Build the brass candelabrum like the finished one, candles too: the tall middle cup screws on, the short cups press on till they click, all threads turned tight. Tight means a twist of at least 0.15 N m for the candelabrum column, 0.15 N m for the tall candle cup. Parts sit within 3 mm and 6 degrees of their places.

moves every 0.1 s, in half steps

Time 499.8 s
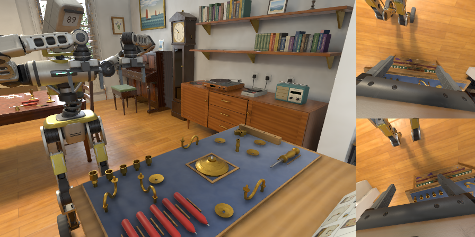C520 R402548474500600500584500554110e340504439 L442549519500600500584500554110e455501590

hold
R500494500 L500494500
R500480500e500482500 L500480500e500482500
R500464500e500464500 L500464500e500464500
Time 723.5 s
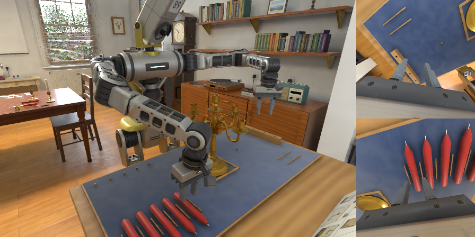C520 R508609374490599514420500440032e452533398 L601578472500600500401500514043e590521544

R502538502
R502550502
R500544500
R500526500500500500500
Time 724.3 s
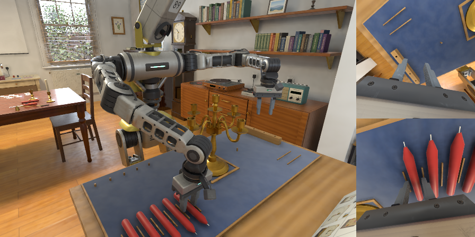C520 R508619374490599514420500440031e455539400 L601578472500600500401500514043e590521544

hold
R500500500500500500497
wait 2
R500486500
R502468500498500500500
R510438503491498493500
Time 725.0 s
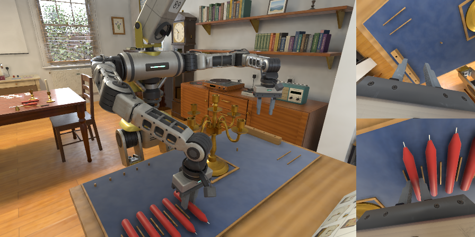C520 R508616374490599513420500440019e454537400 L601578472500600500401500514043e590521544

R519414508481494488500
R531396513476492483500e460418480
R542392521476492481500e473418491
R548392525474492479500
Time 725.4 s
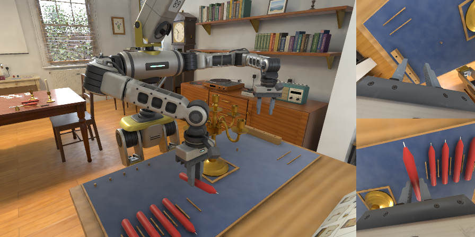C520 R513598376499600499422499437019e446521396 L601578472500600500401500514043e590521544

R551394532474492479500
R555392536474492477500
R558398540472492477500
R561402547470492475500
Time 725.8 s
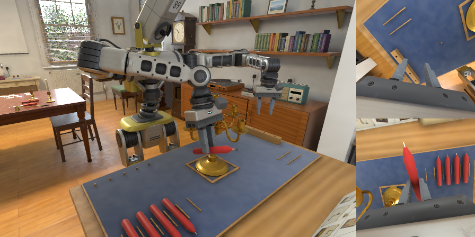C520 R526573384518596477426498433019e445507397 L601578472500600500401500514043e590521544

R563404553470490475500
R564410561471490473500
R563416567469490471500
R562426577467490468500
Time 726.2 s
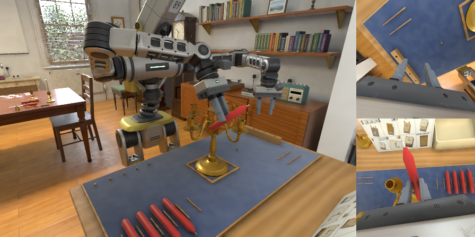C520 R539553397538583459431497428019e449496402 L601578472500600500401500514043e590521544

R561434587467488466500e538456538
R558448597469488467500
R553458604471490467500
R547472610472490465500
